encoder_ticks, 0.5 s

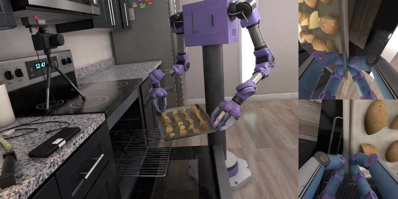R joints -15 5 109 46 -105 35, 401 -244 158, 10 14 -98, 99 -1 10, 3, tips 0 -12 178, 10 0 178, 1 10 178, -11 -2 178. L joints -16 17 97 68 -62 3, 487 234 149, 47 -48 -74, -87 -12 -48, 0, tips 0 9 176, 16 -1 177, 4 -11 179, -10 0 178. Camera 1641 785 712, -71 -65 -27, -64 76 -12
1875,2104,3285,2574,848,2447,3,0,-12,178,10,0,178,1,10,178,-11,-2,178,1868,2237,3146,2822,1343,2085,0,0,9,176,16,-1,177,4,-11,179,-10,0,178

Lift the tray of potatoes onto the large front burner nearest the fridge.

1839,2256,3474,2785,673,2714,0,1,11,162,-25,-4,150,1,-23,152,21,4,154,1907,2229,3286,2864,1147,2221,0,1,-18,154,-9,6,160,-15,19,157,22,0,154
